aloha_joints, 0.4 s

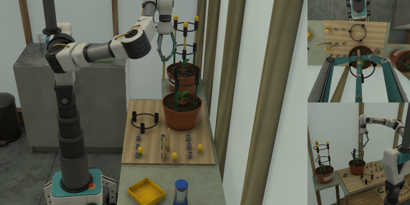R joints 112 30 -86 107 112 -98 24, 512 -45 1208, -1 0 -100, 58 82 -1, 6, tips 0 -9 198, 8 5 198, -9 5 198. Torso joints 423. Base. Camera 255 -1845 2074, 10 85 -52, 99 -11 0
[1.946, 0.518, -1.505, 1.861, 1.953, -1.718, 0.427, 0.03, 0.000, -0.009, 0.198, 0.008, 0.005, 0.198, -0.009, 0.005, 0.198, 0.423, 0.000, 0.000, 0.000]

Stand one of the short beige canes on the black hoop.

[1.961, 0.274, -1.502, 1.484, 1.922, -1.771, 0.296, 0.08, 0.000, 0.008, 0.192, -0.014, -0.007, 0.188, 0.013, -0.008, 0.187, 0.424, 0.000, 0.000, 0.000]
